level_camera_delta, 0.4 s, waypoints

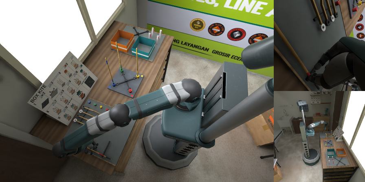R -290 1012 141, 34 85 -40, 42 24 87, 4, tips 15 33 124, 16 60 125, 6 44 74. Base. Camera 1076, -3 88 48, 100 3 0

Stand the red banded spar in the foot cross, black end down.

R502499499500500500501t500500500i500501500m500499500 B499500501
